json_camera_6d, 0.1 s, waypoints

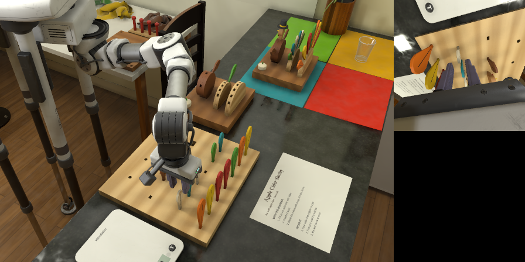R -43 136 917, 5 64 77, -88 -34 34, 26. Base. Camera 844, 2 -73 -68
{"arm": {"position": [-0.043, 0.136, 0.917], "rotation": [-0.476, 0.688, -0.548, -0.878, -0.340, 0.336], "gripper": 0.026}, "base": [0.000, 0.000, 0.000]}

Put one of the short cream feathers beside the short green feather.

{"arm": {"position": [-0.045, 0.161, 0.940], "rotation": [-0.476, 0.685, -0.551, -0.878, -0.339, 0.338], "gripper": 0.026}, "base": [0.000, 0.000, 0.000]}
